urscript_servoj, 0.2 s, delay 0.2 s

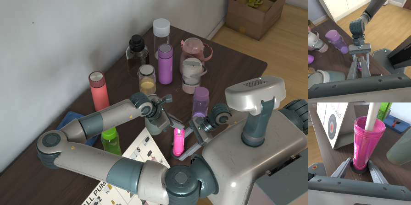R joints 17 31 -45 132 -131 71 -15, 408 12 767, 16 70 -69, 98 -22 0, 70. L joints 89 42 -93 134 -87 51 -11, 408 11 954, -10 -60 -79, -98 17 0, 10. Torso joints 666. Base. Camera -386 584 2245, 56 -32 -76, -53 -85 -3
servoj([0.2930, 0.5377, -0.7910, 2.2953, -2.2832, 1.2400, -0.2543]) # right
rq_move(115) # right
servoj([1.5550, 0.7387, -1.6216, 2.3357, -1.5098, 0.8835, -0.1892]) # left
rq_move(235) # left
set_torso([0.666])
set_base([0.000, 0.000, 0.0000])

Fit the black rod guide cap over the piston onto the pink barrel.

servoj([0.2939, 0.5364, -0.7938, 2.2949, -2.2851, 1.2448, -0.2533]) # right
rq_move(135) # right
servoj([1.5328, 0.7381, -1.6326, 2.3352, -1.5421, 0.8780, -0.1865]) # left
rq_move(255) # left
